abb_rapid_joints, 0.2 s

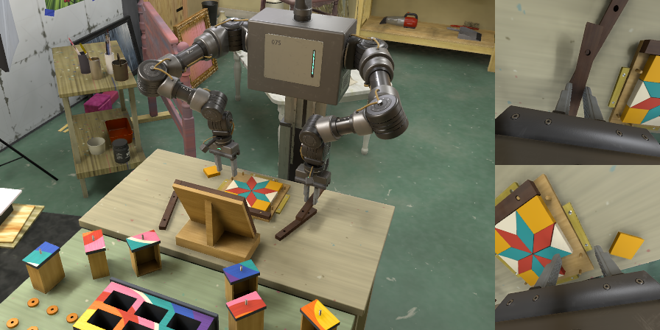R joints 81 27 -113 128 -66 -24 20, 348 -161 889, 0 11 -99, -23 -97 -11, 62. L joints 87 24 -119 121 -65 -17 -1, 389 181 888, -1 0 -100, -9 -100 0, 22. Torso joints 824. Base. Camera 1756 539 1948, -76 -33 -55, -40 91 1
T_ROB_R: MoveAbsJ [80.6,27.3,-112.9,128.2,-66.4,-23.9,19.6], vmax, fine, tool0;
T_ROB_R: g_MoveTo 62.5;
T_ROB_L: MoveAbsJ [86.6,23.9,-118.7,120.6,-65.1,-17.3,-1.5], vmax, fine, tool0;
T_ROB_L: g_MoveTo 21.7;
Set_torso [824.2];
Set_base [0.0,0.0,0.0];

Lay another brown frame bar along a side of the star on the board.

T_ROB_R: MoveAbsJ [80.5,31.5,-116.3,135.5,-70.1,-28.0,39.7], vmax, fine, tool0;
T_ROB_L: MoveAbsJ [84.6,12.0,-115.7,118.2,-67.9,-17.0,12.4], vmax, fine, tool0;
T_ROB_L: g_MoveTo 15.7;
